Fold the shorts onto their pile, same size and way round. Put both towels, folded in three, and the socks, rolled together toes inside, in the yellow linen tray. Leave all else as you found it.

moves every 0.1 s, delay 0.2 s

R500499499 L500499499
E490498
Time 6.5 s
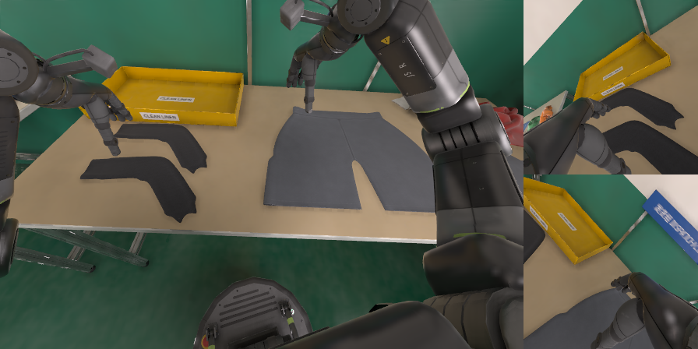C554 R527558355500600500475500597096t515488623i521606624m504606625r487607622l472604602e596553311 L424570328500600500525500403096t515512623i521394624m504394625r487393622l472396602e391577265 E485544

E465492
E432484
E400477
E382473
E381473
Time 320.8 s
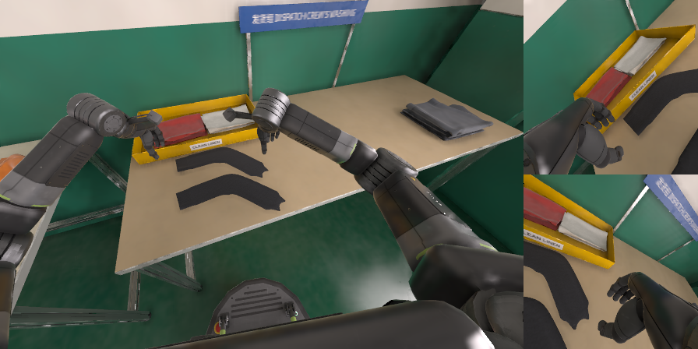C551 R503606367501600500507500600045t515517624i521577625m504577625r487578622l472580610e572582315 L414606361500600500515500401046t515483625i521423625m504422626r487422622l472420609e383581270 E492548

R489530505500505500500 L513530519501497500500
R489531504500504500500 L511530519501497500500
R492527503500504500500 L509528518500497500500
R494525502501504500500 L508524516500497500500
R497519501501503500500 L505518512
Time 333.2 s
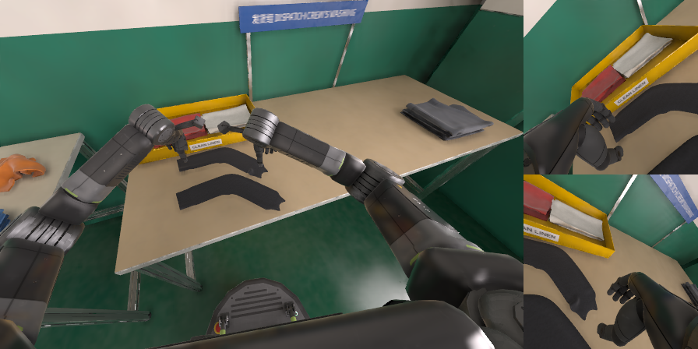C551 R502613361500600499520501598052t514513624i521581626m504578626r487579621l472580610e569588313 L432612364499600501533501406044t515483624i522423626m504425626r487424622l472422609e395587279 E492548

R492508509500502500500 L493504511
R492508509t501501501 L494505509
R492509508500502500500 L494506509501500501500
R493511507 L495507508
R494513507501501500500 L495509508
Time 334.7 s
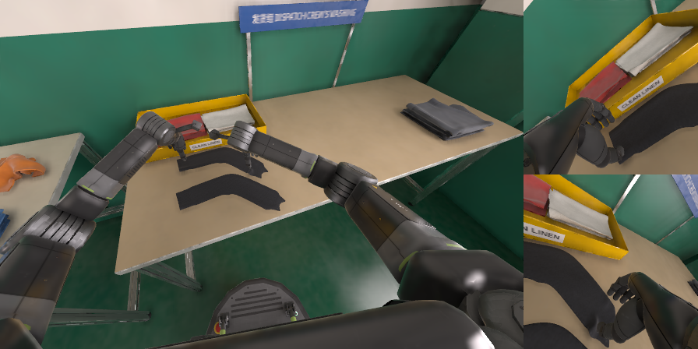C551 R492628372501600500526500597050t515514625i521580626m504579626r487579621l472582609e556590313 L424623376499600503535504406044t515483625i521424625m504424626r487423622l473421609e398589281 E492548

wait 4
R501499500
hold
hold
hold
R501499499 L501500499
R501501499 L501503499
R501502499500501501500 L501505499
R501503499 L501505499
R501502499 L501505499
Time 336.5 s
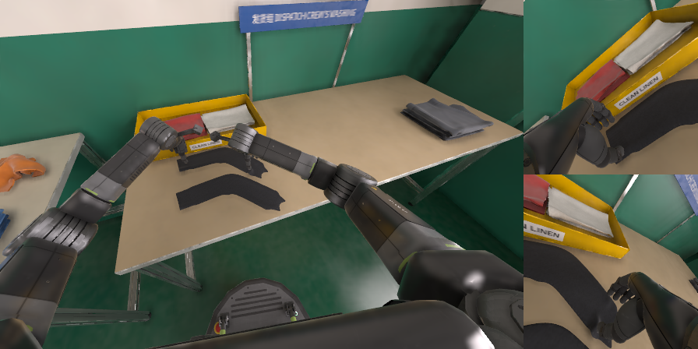C551 R492630372500600500527500596050t515514625i521580626m504579626r487579621l472582609e556591313 L424627376499600503535504406044t515483625i521424625m504424626r487423622l473421609e398591280 E492548

R501503499 L500505499
R501502499 L501504499
R501502499 L501504499500500500500
R501502499 L501505499
R501502499 L501505499
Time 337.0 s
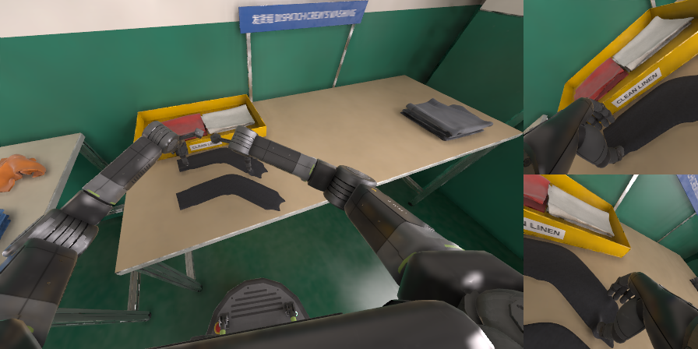C551 R492632372500600500527501596050t515514625i521580626m504579626r487579621l472582609e556592312 L424630376499600503535504406044t515483625i521424625m504424626r487423622l473421609e398591280 E492548

R501502499 L501505499
R501502499 L501504500
R501502500 L501505499
R501502500 L501505499
R500502499 L501505499
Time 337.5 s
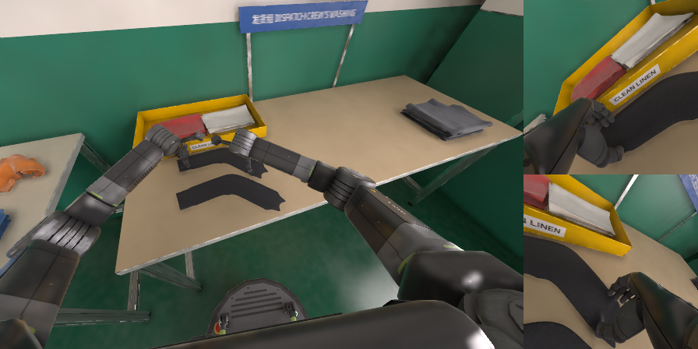C551 R492634372500600500527501596050t515514625i521580626m504579626r487579621l472582609e556593312 L424633376499600503535503406044t515483625i521424625m504424626r487423622l473421609e399592280 E492548

R500503499 L501504500
R501503499 L501503499
R501504499 L501503499
R501504499 L501503499
R501504499 L501504499
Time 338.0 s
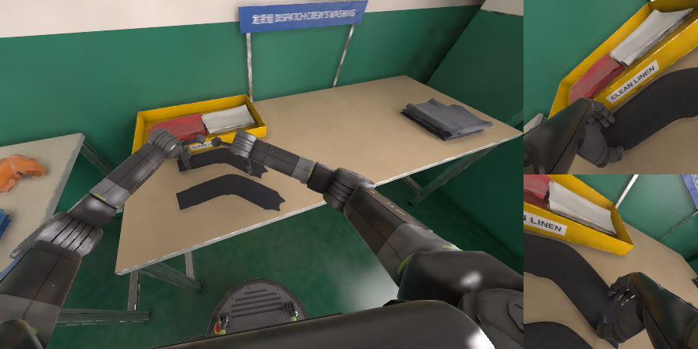C551 R492636372500600500527500596050t515514625i521580626m504579626r487579621l472582609e556594312 L424636376499600503535503406044t515483625i521424625m504424626r487423622l473421609e400593279 E492548

R501504499 L500504499
R501504499 L500503499
R501504499 L500504499
R501499500i499499500 L501499500
Rm500501500
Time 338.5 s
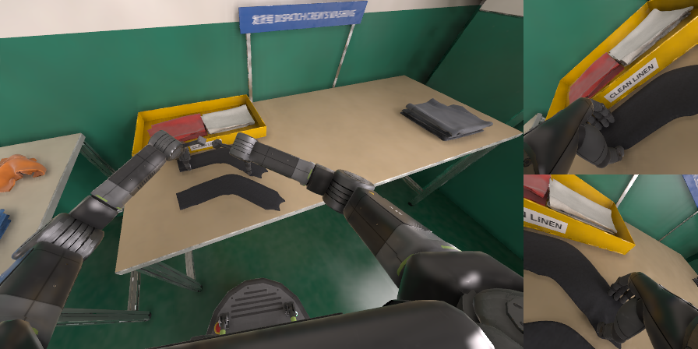C551 R492638372500600500527500596050t515514625i521580626m504579625r487579621l472582609e556594311 L424638376499600504535504406045t515483625i521424625m504424626r487423622l473421609e400594279 E492548

Lt499499499
hold
R501499498 L500499498
hold
Ri501500499
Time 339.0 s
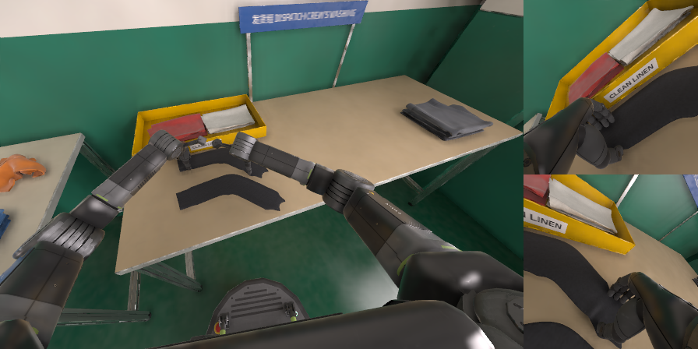C551 R492638372500600500527500596050t515514625i520579626m504579625r487579621l472582609e556594311 L424638376499600503535503406043t515482624i521424625m504424625r487423622l473421609e400594279 E492548

R501500499 Lm500500499
R501501499 L501501499
R501501499i500501500 L501502499
R501502499 L501503499t501501500
Ri500500501 Lt501501501m500500501
Rt499500500
R501503500t499500499
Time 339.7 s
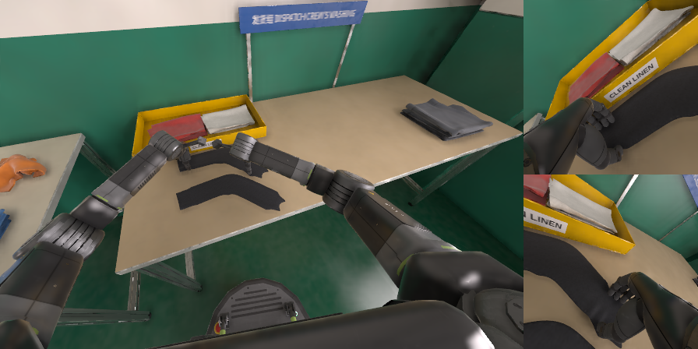C551 R492638373500600500527500596050t515514625i521580625m504580625r487579621l472582609e556595311 L424638376499600504535504406043t514482624i521424625m504424625r487423622l473421609e400594279 E492548

hold
R501503499500500500500m500500501 Lt501502501
Ri500501500
hold
Rt500504500i500496500m500496500r500496500l500497500 Lt501497500i500503500m500504500r500504500l500505500
R501502499t500505500i500495500m500495500r500495500l500496500 Lt501495500i500505500m500505500r500505500l500506500
Rl500496500 Lm500505500r500505500l500506500
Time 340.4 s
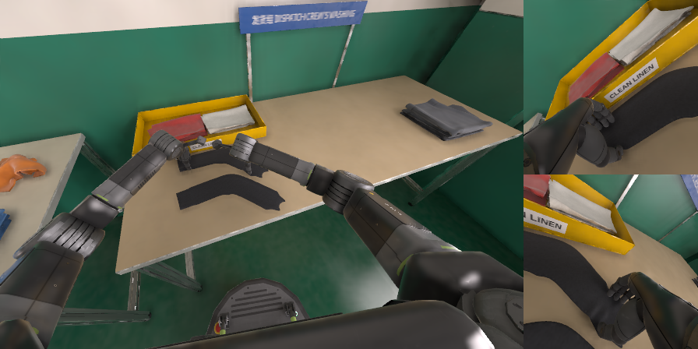C551 R492638373500600501527499596049t515514624i521578625m504579625r487579621l472582609e556595311 L424638377499600503535503406043t514482625i521424625m504424625r487423622l473421609e400594280 E492548

Rt500504500i500495500m500495500r500495500l500496500 L500503499t501495500i500504500m500505500r500505500l500506500
R501503499t500503500i500495500m500495500r500495500l500496500 Lt501494500i500504500m500505500r500505500l500505500
Rt500503500i500495500l500496500 Lt501494500i500504500m500505500r500505500l500505500
Rt500503500i500495500m500496500r500496500l500495500 L500502499t501493499i500504500m500505500r500506500l500505500
Rt500504500i500496500m500496500r500496500l500495500 Lt500492499i500504500m500505500r500505500l500505500
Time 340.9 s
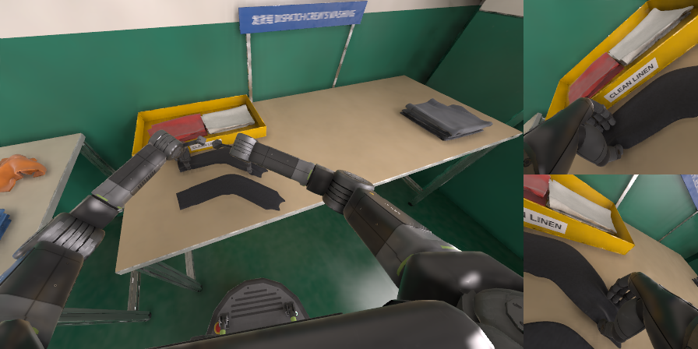C551 R492638373500600501527499596037t515520624i521572625m504571625r487571621l472575609e556595312 L424638377499600503535503406034t514480625i521431625m504432625r487432622l472431609e400594280 E492548

R501502499i500495500m500496500r500496500l500495500 Lt500492499i500504500m500505500r500506500l500505500
Rt501504500i500495500m500496500r500496500l500495500 L501502500i500504500m500505500r500506500l500504500
Rt501504500i500495500m500496500r500496500l500495500 L501503499t500495500i500504500m500505500r500506500l500504500
Rt500504500i500495500m500496500r500496500l500494500 Lt500496500i500504500m500505500r500506500l500504500
R501503498t500504500i500495500m500496500r500496500l500494500 Lt501495500i500504500m500505500r500506500l500504500
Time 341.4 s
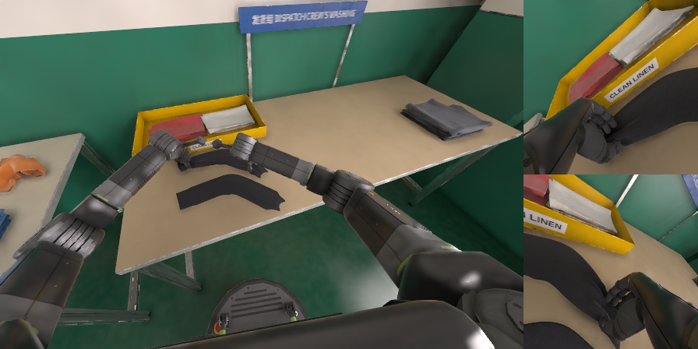C551 R492638373500600501527500596026t515524624i521565625m504565625r487566621l472568609e556595311 L424638377499600503535504406019t515472624i521437625m504439625r487441622l472438609e400594280 E492548

Rt500504500i500495500m500496500r500496500l501494500 Lt501494500i500505500m500505500r500506500l500504500
Rt500504500i500495500m500496501r500495500l501494500 Lt500494500i500505500m500505500r500506500l500505500
R501503499t500504500i500495500m500496501r500495500l500494500 Lt500494500i500505500m500505500r500506500l501505500
Rt500505500i500495500m500496500r500495500l500494500 Lt500493500i500505500m500505500l501505500
Rt500505500i500495500m500495500r500495500l500494500 L500503499t500492499i500505500m500505500l500505500
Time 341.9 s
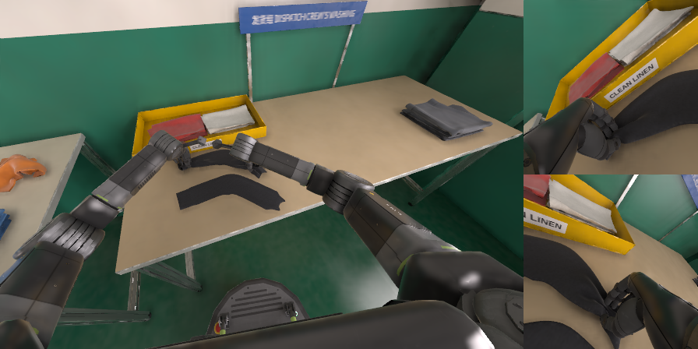C551 R492638373499600501527500596015t515529624i521557625m504559625r487559621l473559609e556595311 L424638377499600504535504406008t515468625i521443625m504447625r487450622l472445609e400594280 E492548

Rt500505500i500495500m500495500r500495500l500494500 L500503499t500491499i500506500m500505500
Rt500505500i500495499r500495500l500495500 Lt500490499i500506499l500502500
Rt501505500i500495499m500496500r500495500 Lt500493498i500503499m500502499
R501502499t501506500i500495499m500496500r500495500 Lt502479493i499510496m500506497
Rt501507500m500495500 L500503499t503467486i498516493m501510495
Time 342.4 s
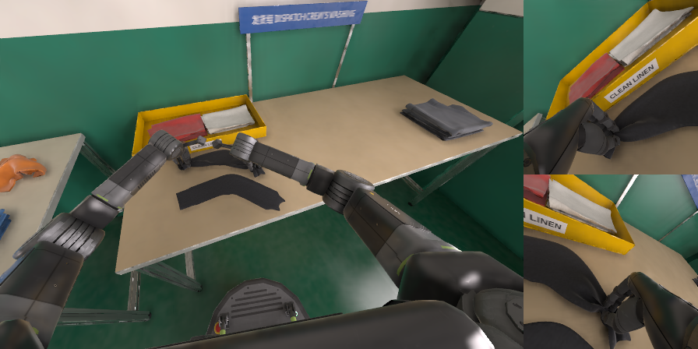C551 R492638373499600500527500596002t514534625i521551625m504552625r487551622l472550610e556595311 L424637377499600504535504406000t515465626i522448626m504451626r487453622l472451609e400594280 E492548

R501503499t501506499i500497499m500499500 Lt505461481i498518491m501511494
Rt502519494i499490496m500496498 Lt505460481
R501503498t504531487i498483493m501492496
Rt505537482i497480490m501490494 Li499519491
R501502499m501490495 L501503499
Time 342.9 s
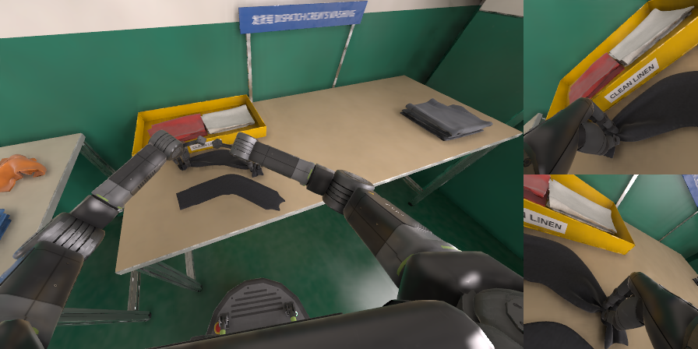C551 R492638373499600500527500596000t514536625i522550625m504550626r487547622l472549610e556595312 L424638377499600504535504406000t515464626i520449626m506451626r487453622l472451609e400594280 E492548

hold
hold
R501503499
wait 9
R501502499
hold
R501503499
hold
hold
hold
hold
hold
R501498499 L501498498
R501493499 L502493498
R501485498 L502486497
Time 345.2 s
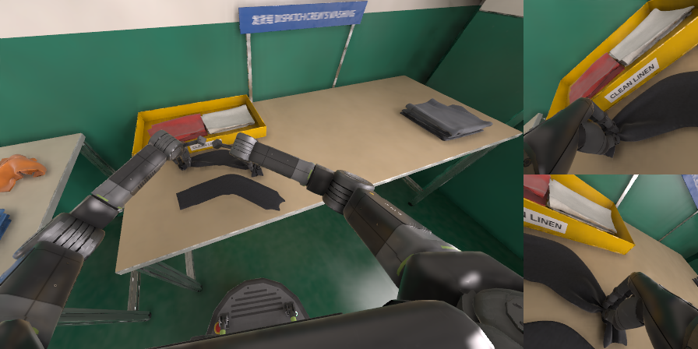C551 R492638373500600500527500596000t515537625i522550626m504550626r487547622l472549610e556595311 L424638377499600504535504406000t515464626i521449626m507451626r487453622l472451609e400594280 E492548

R502479496 L503479496
R503477495500500500500 L503477494500500500500
R503477494 L504477494
R504478493500499500500 L504478493499499500500
R505478491 L506478491
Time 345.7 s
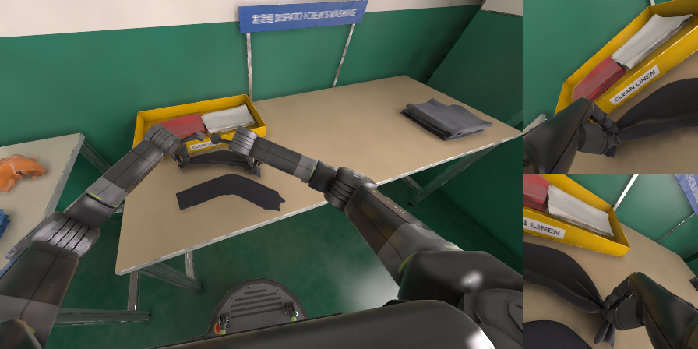C551 R492631371500600500527500596000t515537625i522550626m504550626r487547622l472549610e557593312 L425631375499600503535504406000t515463626i521449626m507451626r487453622l472451609e399592279 E492548

R508479490500498500500 L507478489500499500500
R509479488 L508479488500498500500
R509483487e511494502 L509482487
R509486487499499500500 L510486487500499500500
R510490488499498499500 L510490486500499500500
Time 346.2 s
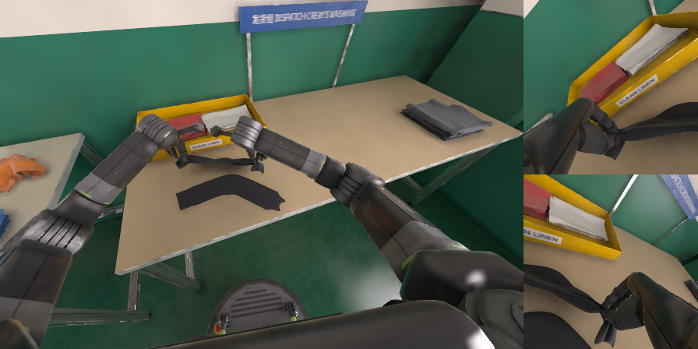C551 R495620367500600500525500597000t515537625i522550626m504550626r487547622l472549610e561590313 L427620370499600503537503407000t515463626i521449626m507451626r487453622l472451609e397590279 E492548

R510493487 L510493485
R510494487500499500500 L510493484500499500500
R511494487 L511494483500498500500e497499498
R512495487500499500500 L511495481
R512496487500498500500 L512496481499499500500
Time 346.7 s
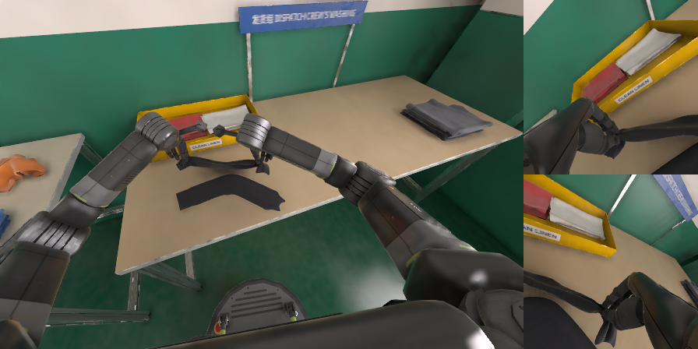C551 R499616361500600500523500597000t515537625i522550626m504550626r487547622l472549610e566590313 L432616363499600503539503408000t515463626i521449626m507451626r487453622l472451609e396590278 E492548

R512497488 L512497481499499500500
R511498489 L511497483
R508499491 L508498486
R505499493500499500500 L506499490
R503499496 L503499494500499500500
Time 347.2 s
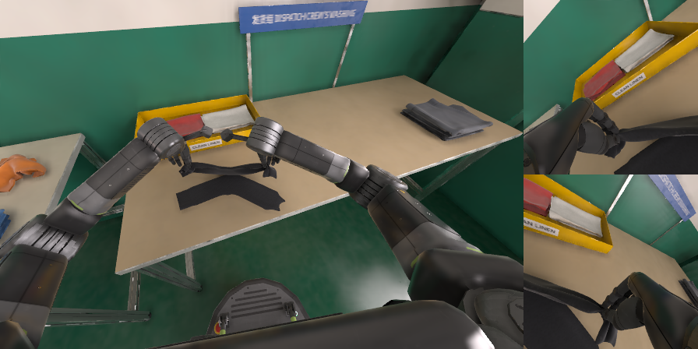C551 R505614355500600500521500598000t515537625i522550626m504550626r487547622l472549610e573591311 L437614355499600503541503409000t515463626i521449626m507451626r487453622l472451609e395591277 E492548

hold
hold
hold
hold
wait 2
R501502499 L501502499
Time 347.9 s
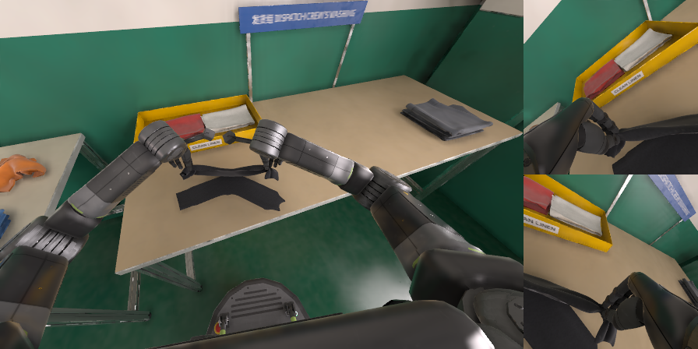C551 R506614353500600500520500598000t515537625i522550626m504550626r487547622l472549610e574591311 L438614352499600503542503409000t515463626i521449626m507451626r487453622l472451609e395592276 E492548

R501505499 L501506499
R501509498 L501510499
R500511498 L500511498
R500512497 L500512497
R500511496 L500511496
R500510494 L500510494
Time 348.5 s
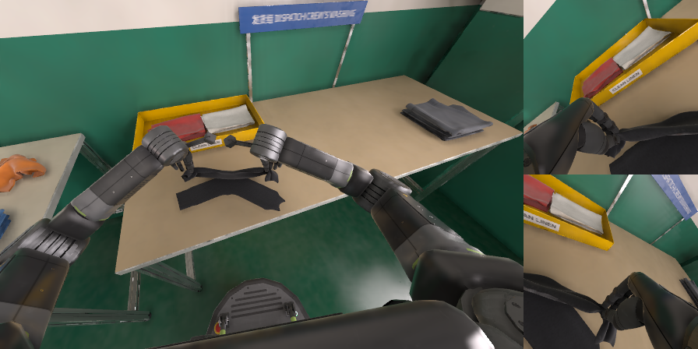C551 R506617353500600500520500598000t515537625i522550626m504550626r487547622l472549610e575593309 L439617352499600503542503409000t515463626i521449626m507451626r487453622l472451609e395593275 E492548

R500509491 L500509492
R501508489 L500508490
R501508488 L501507488
R501508488e504503497 L501507487500501500500
R501507487 L501507487
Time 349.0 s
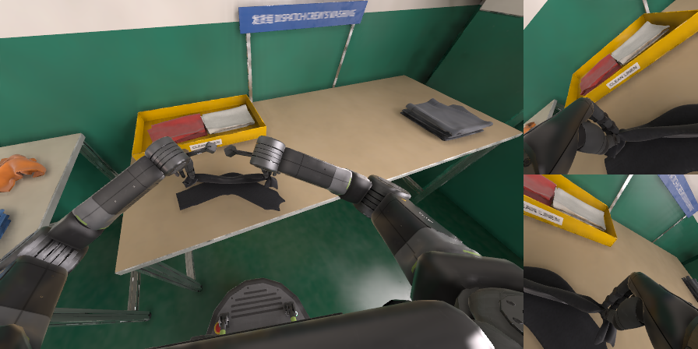C551 R506623350500600500520500598000t515537625i522550626m504550626r487547622l472549610e576596307 L438623349499600503542503409000t515463626i521449626m507451626r487453622l472451609e394596272 E492548

R501507488 L500508487
R500508488 L501507488
R500507488 L501507488
R501507488 L501507488
R501507488 L500507488
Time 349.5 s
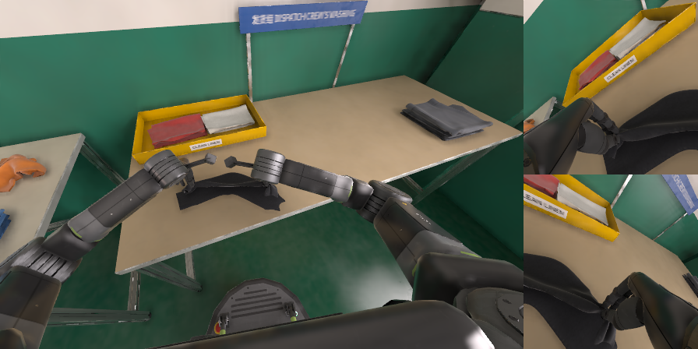C551 R506627344500600500520500598000t515537625i522550626m504550626r487547622l472549610e577599305 L439627343499600503541503409000t515463626i521449626m507451626r487453622l472451609e392598267 E492548

R501508488 L500508488e495500493
R500507489 L501507489
R501508489 L501508490
R500507490 L501508490
R501507492 L500507491
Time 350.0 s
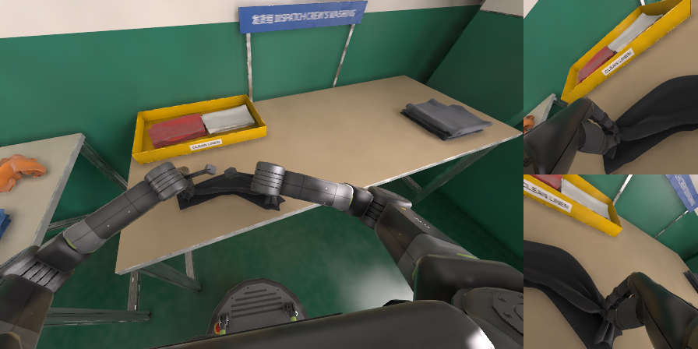C551 R507631339500600500520500598000t515537625i522550626m504550626r487547622l472549610e578601303 L439632337499600503541503409000t515463626i521449626m507451626r487453622l472451609e389599263 E492548

R500505493 L500504493
R501503495 L500503496
R500501497 L501501498
hold
hold
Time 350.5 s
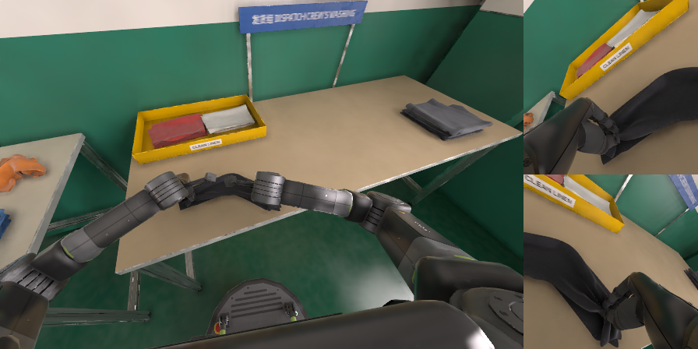C551 R506635335500600500520500598000t515537625i522550626m504550626r487547622l472549610e578604301 L439635334499600503541503409000t515463626i521449626m507451626r487453622l472451609e388600260 E492548

hold
R501499499500494500500
R502499500500488500500
R502499500500485500500
R502499500500485500500e517491500
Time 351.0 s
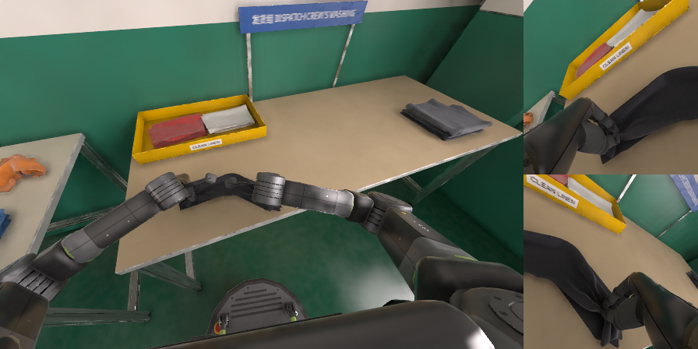C551 R506635335500600500518500598000t515537625i522550626m504550626r487547622l472549610e579604301 L439635334499600503541503409000t515463626i521449626m507451626r487453622l472451609e388600260 E492548

R502500499500486500500
R501500499500487501500
R501499499500491501500
R501499500
hold
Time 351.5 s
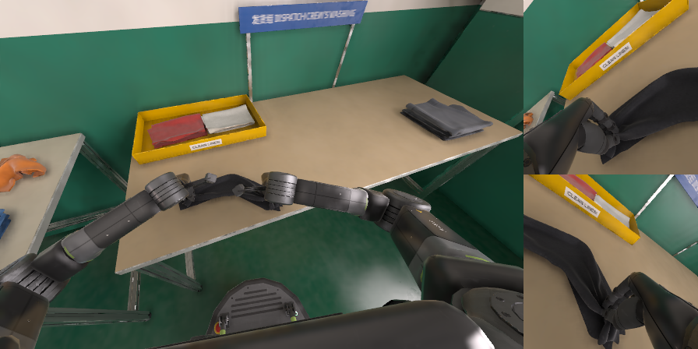C551 R507635335500600500490500600000t515537625i522551626m504550626r487547622l472549610e587600300 L439635334499600503541503409000t515463626i521449626m507451626r487453622l472451609e388600260 E492548

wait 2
Rt503530486i497483493m501493496r500503501l499503500 Lt503467485i498516493m498509495r500497500l499498501
Rt501509495i499503500m500508499r500511501l498513502 Lt501488495i500496500m498495499r499486502l497488502
Rt500486499i500522501m500522500r499525501l498526501 Lt500514499i500479501m498479500r499475502l498476502
Rt500475500i500527500m499526500r500525500l501526500 Lt501524499i498474501m499476500r499471499l500475500
Rt500471501i499525498m500519500r501517499 Lt500529500i498476498m500480499r501479499
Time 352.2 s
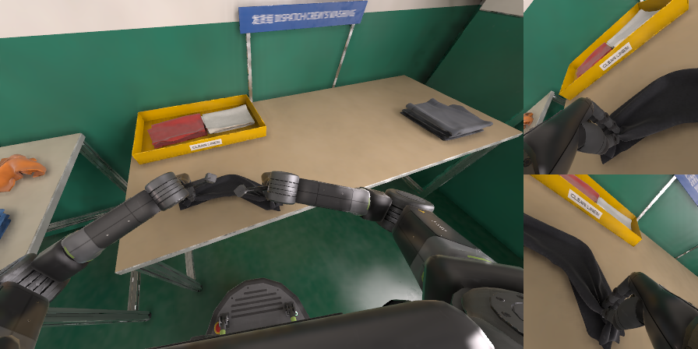C551 R507635335500600500489500599000t515539624i523551626m505551626r487551622l471553610e588599300 L439635334499600503541503409000t514462625i523449626m505449626r487449622l471448610e388600260 E492548

Rt500485500i499513498m500511499r501509499l502508499 Lt500515500i499487498m500487499r501490498l501489498
Rt500496500i499504499m500505500r501507499l501505499 Ll502493499
Rr500505500 Li500499500
Lt500499500
hold
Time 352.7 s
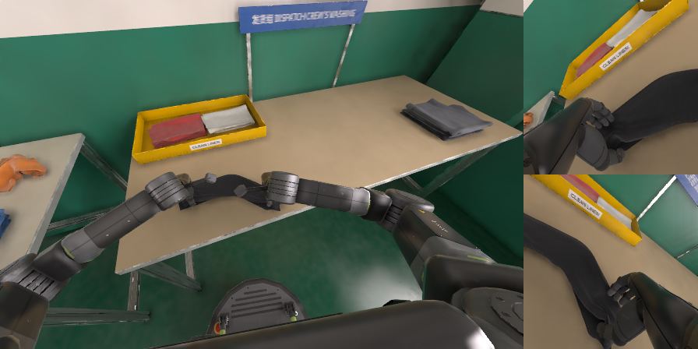C551 R507635335500600500489500599051t515514624i521580625m504578625r488577622l472580610e588599300 L439635334499600503541503409051t515487624i521420625m504422625r487420622l471420610e388600260 E492548

hold
hold
L500499499
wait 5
L500500499
hold
hold
hold
hold
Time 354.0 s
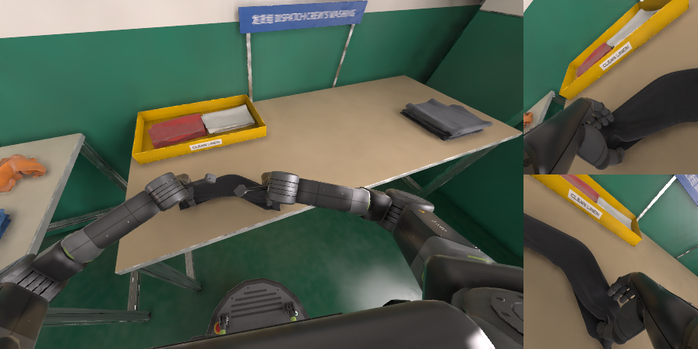C551 R507635335500600500489500599050t515514624i521579625m504579626r487580622l472582609e588599300 L438636334499600503541503409050t515486624i521421625m504421625r487420622l473418610e388600260 E492548

hold
R500492499500499500500 L501491500
R500485499 L501483500
R500477499500497500500 L501474500
R501475499500495500500 L500471499
R502478499500491500500 L495471496500504500500
R504482499500486500500e514484503 L489475492499508500500
R506486498500483500500 L480478488499510500500
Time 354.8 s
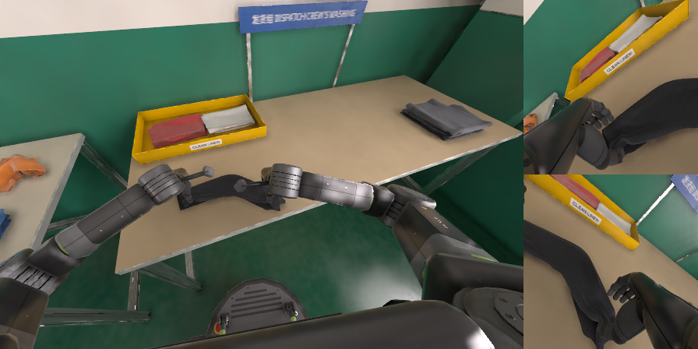C551 R507628335500600500485500599050t515514624i521579625m504579626r487580622l472582609e588597302 L438627334499600503541503409050t515486624i521421625m504421625r487420622l473418610e388598263 E492548

R507487497500483500500 L473480484498510500500
R508490496500483500500 L469482481498510499500e469471466
R508491496500483500500 L468484481499510499500e470468462
R509493496500483500500 L470487482499509500500
R509495496500483500500 L473489484499509500500
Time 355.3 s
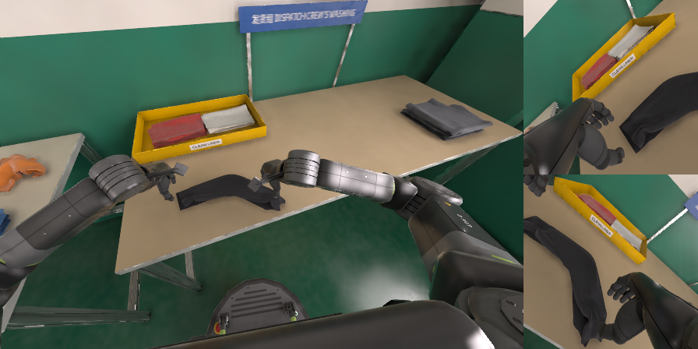C551 R510621334500600500459500591050t515514624i521579625m504579626r487580622l472582609e597590301 L428616328499600501526501403050t515486624i521421625m504421625r487420622l473418610e376588253 E492548

R509496497500483501500 L475490486500510500500
R509497497500483501500 L476490487500510500500
R509498496500483500500 L477491487500510500500
R509498496500483500500 L477492488500510499500
R508498496500484500500 L479494489500509499500
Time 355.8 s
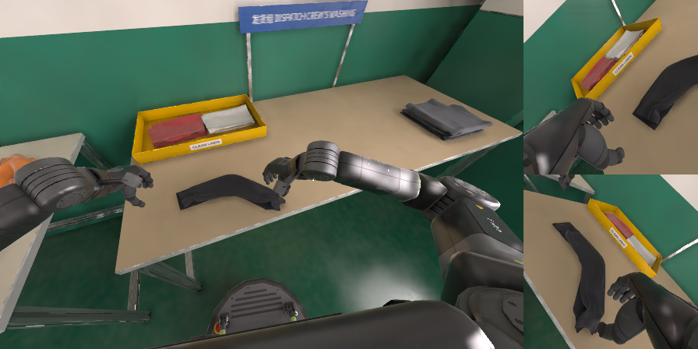C551 R514619332500600500433500574050t515514624i521579625m504579626r487580622l472582609e606584297 L414611320499600500509500400050t515486624i521421625m504421625r487420622l473418610e366572235 E492548

R508498497500486500500 L482495491500507500500
R506499497500490500500 L488497493500505500500
R505500498499493501500 L491498495500504500500
R503500499
R502500500500499500500
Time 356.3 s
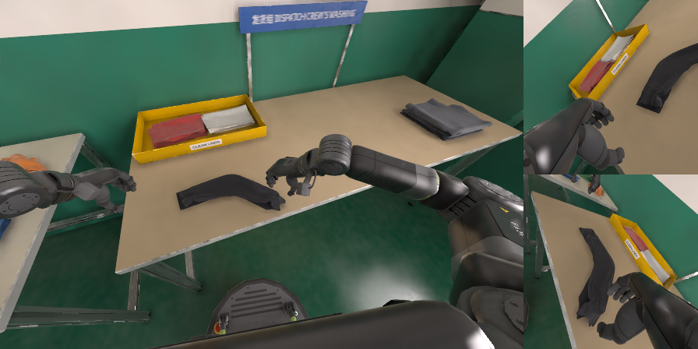C551 R517618331501600501416500555050t515514624i521579625m504579626r487580622l472582609e612581294 L404608315500600500495500400050t515486624i521421625m504421625r487420622l473418610e364558222 E492548

hold
L500499500
hold
hold
hold
R500500500 L501500500
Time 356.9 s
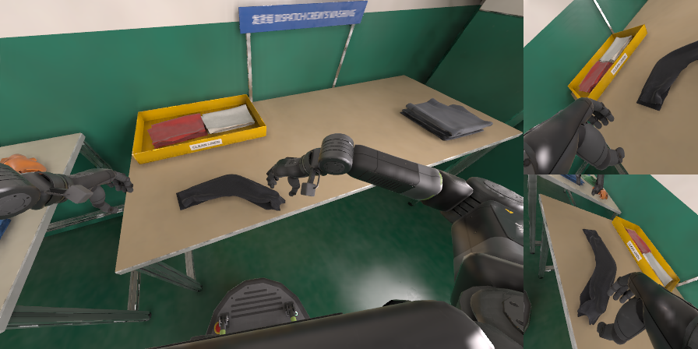C551 R518618331500600500415500552050t515514624i521579625m504579626r487580622l472582609e613580294 L403608314500600500493500400050t515486624i521421625m504421625r487420622l473418610e364556221 E492548

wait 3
R500502500t500504500i500498500m500497500r500497500l500498500
R498506500t500506500i500495500m500495500r500495500l500496500
R496511501500499500500m500495500r500495500
R494513502t500504500i500496500m500495500r500495500l500496500
R494514502500499500500t500501500i500500501m500499500l500496500
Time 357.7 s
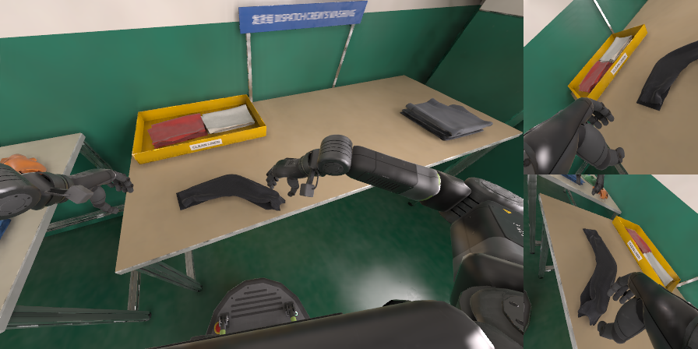C551 R517620331500600500415500552045t515517624i521578625m504577626r487578622l472580609e612581294 L403608314500600500493500400050t515486624i521421625m504421625r487420622l473418610e364556221 E492548

R494514501499498500500t500508499i500496500m500497499
R495513501t500501500i500498500m500499500l500499500
R496511501t500506499i500496499m500497499l500499500
R497509501t500498500i500499500m500500501
R498506500
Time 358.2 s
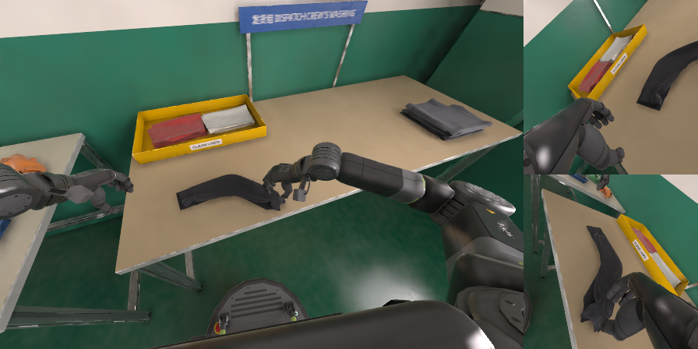C551 R514627331500600499413501550033t515524624i521572625m504572625r487573622l472575609e609585295 L403608314500600500493500400050t515486624i521421625m504421625r487420622l473418610e364556221 E492548

R499503500m500501500
hold
hold
hold
R501500500500499500500
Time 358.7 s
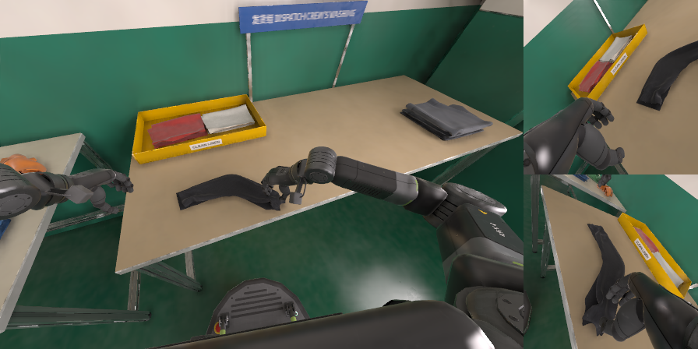C551 R513630332500600499413501550034t515522624i521571625m504572625r487573622l472574609e608586295 L403608314500600500493500400050t515486624i521421625m504421625r487420622l473418610e364556221 E492548

R501503500
R500505501
R500506501
R500505500501500501500
R500505500
R500505500
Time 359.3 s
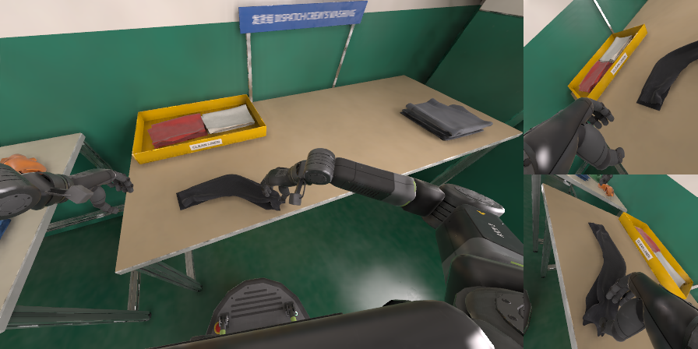C551 R513631332500600499413501549034t515522624i521571625m504572625r487573622l472574609e608587295 L403608314500600500493500400050t515486624i521421625m504421625r487420622l473418610e364556221 E492548

R500506501e499499501
R500506500
R500504501
R500504500
R500504500
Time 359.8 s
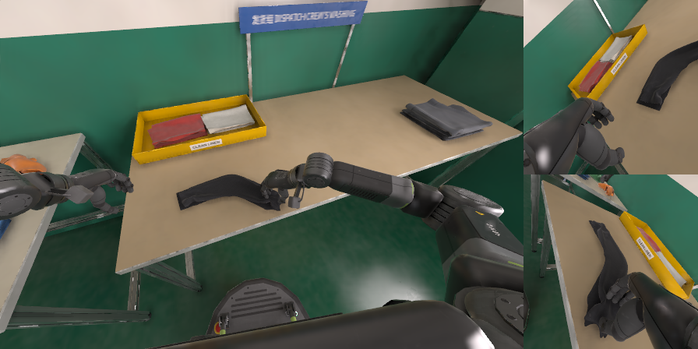C551 R512635332500600500413500549034t515522624i521571625m504572625r487573622l472574609e608588294 L403608314500600500493500400050t515486624i521421625m504421625r487420622l473418610e364556221 E492548

R501505499500499500500
R501504499
R501504500
R501505500
R501505500i500501500
